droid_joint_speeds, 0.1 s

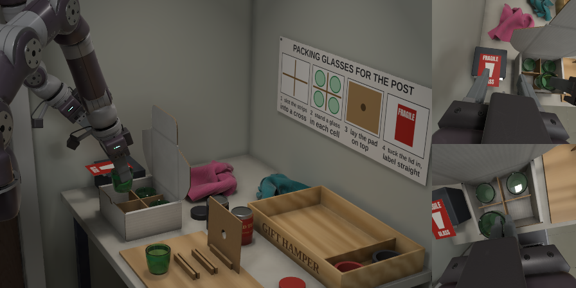R joints -42 49 11 93 -40 15 85, 449 110 138, 30 5 -95, -8 -99 -8, 8. L joints 23 4 56 109 -36 -32 10, 438 275 205, 65 -6 -75, -9 -100 1, 57. Torso joints 853. Base. Camera -139 -1389 838, 46 81 -36, 87 -49 1

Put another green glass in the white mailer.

[-0.07, 0.16, -0.14, -0.14, 0.26, 0.05, -0.36, 1.00, 0.00, 0.00, 0.00, 0.00, 0.00, 0.00, 0.00, 0.39, 0.000, 0.000, 0.000, 0.00]
